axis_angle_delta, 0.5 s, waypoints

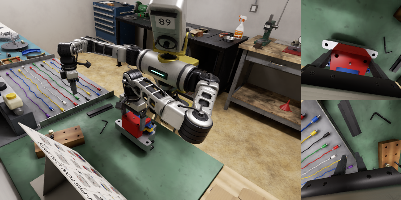R 381 -310 148, 0 0 -100, 31 95 0, 28. L 312 46 124, 0 0 -100, -1 -100 0, 104. Base. Camera 747 505 664, -63 -54 -56, -67 74 6

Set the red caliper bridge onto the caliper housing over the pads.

right position: -0.1 0.0 0.0
left position: 0.0 0.0 -0.4; gripper: 9.2
base: 0.0 0.0 0.0
